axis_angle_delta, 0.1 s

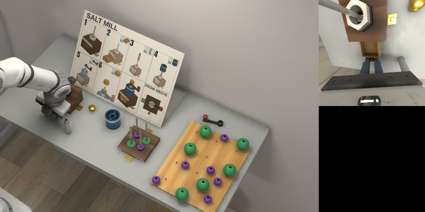R 462 83 37, -3 29 -96, 7 -95 -29, 12. Base. Camera -265 -847 1563, 51 33 -79, 56 -83 2

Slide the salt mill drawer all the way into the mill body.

position: 3.7 0.2 0.1; rotation: 0.08 -0.97 -0.24 1.4; gripper: 0.0
base: 0.0 0.0 0.0
